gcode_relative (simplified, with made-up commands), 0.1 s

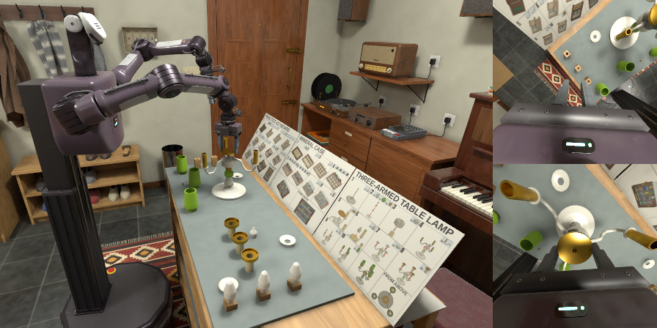R 575 32 227, 0 -1 -100, 82 -57 0, 64. L 529 363 370, 17 -11 -98, -53 -85 1, 23. Base. Camera 450 -1202 714, 15 90 -41, 99 -16 1

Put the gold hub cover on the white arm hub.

T1 G91 G1 X-0.1 Y-1.6 Z-0.9 A0.3 B0.3 C0.0 S54.9
